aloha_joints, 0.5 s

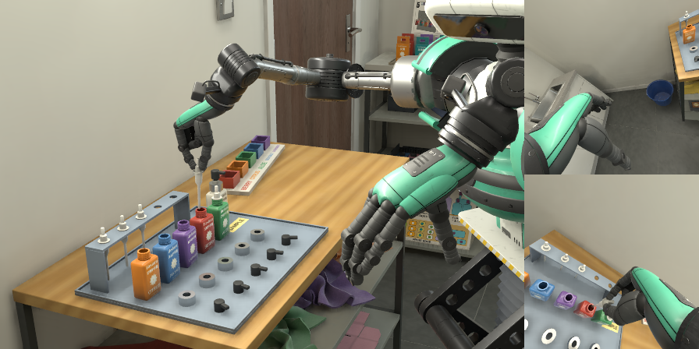R joints 88 51 -67 104 50 -104 81, 558 -260 193, -3 0 -100, 76 -65 -2, 1, tips 15 34 124, 16 56 125, 7 45 63, -10 42 56, -22 42 51. L joints 1 70 47 133 80 -101 28, 370 364 275, 0 0 -100, -100 0 0, 96, tips 15 12 123, 21 -106 124, 4 -106 125, -13 -107 122, -28 -104 102. Torso joints 230. Base. Camera 623 1029 636, -14 -93 -34, -99 16 -3
[0.017, 1.215, 0.826, 2.325, 1.401, -1.760, 0.481, 1.00, 0.015, 0.012, 0.123, 0.021, -0.106, 0.124, 0.004, -0.106, 0.125, -0.013, -0.107, 0.122, -0.028, -0.104, 0.102, 1.527, 0.895, -1.166, 1.817, 0.872, -1.824, 1.415, 0.01, 0.015, 0.034, 0.124, 0.016, 0.056, 0.125, 0.007, 0.045, 0.063, -0.010, 0.042, 0.056, -0.022, 0.042, 0.051, 0.230, 0.000, 0.000, 0.000]

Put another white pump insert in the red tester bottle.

[0.017, 1.215, 0.825, 2.325, 1.401, -1.759, 0.481, 1.00, 0.015, 0.012, 0.123, 0.021, -0.106, 0.124, 0.004, -0.106, 0.125, -0.013, -0.107, 0.122, -0.028, -0.104, 0.102, 1.423, 0.909, -1.196, 1.820, 0.817, -1.736, 1.452, 0.00, 0.016, 0.047, 0.120, 0.018, 0.043, 0.120, 0.007, 0.045, 0.064, -0.011, 0.043, 0.056, -0.021, 0.041, 0.052, 0.230, 0.000, 0.000, 0.000]
